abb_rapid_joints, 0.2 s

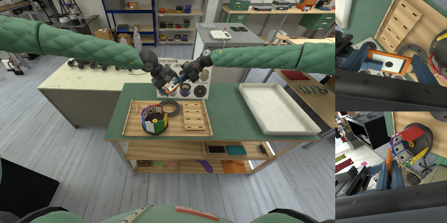R joints 95 43 -108 101 -33 50 16, 738 -44 305, -27 77 -58, 8 -58 -81, 5. L joints 105 37 -114 117 -91 36 -79, 702 -29 302, 17 -55 -82, -31 76 -58, 89. Torso joints 886. Base. Head 0 48. Camera 146 0 742, 66 0 -75, 1 -100 0
T_ROB_R: MoveAbsJ [95.4,43.3,-108.3,101.2,-33.1,50.2,16.4], vmax, fine, tool0;
T_ROB_R: g_MoveTo 5.4;
T_ROB_L: MoveAbsJ [104.9,36.9,-114.2,117.3,-90.8,36.0,-78.9], vmax, fine, tool0;
T_ROB_L: g_MoveTo 88.9;
Set_torso [885.9];
Set_base [0.0,0.0,0.0];
Set_head [0.4,47.9];

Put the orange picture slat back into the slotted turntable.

T_ROB_R: MoveAbsJ [95.4,43.3,-108.3,101.3,-33.1,50.3,16.5], vmax, fine, tool0;
T_ROB_R: g_MoveTo 0.3;
T_ROB_L: MoveAbsJ [104.9,37.0,-114.2,117.2,-90.6,36.0,-79.2], vmax, fine, tool0;
T_ROB_L: g_MoveTo 105.9;
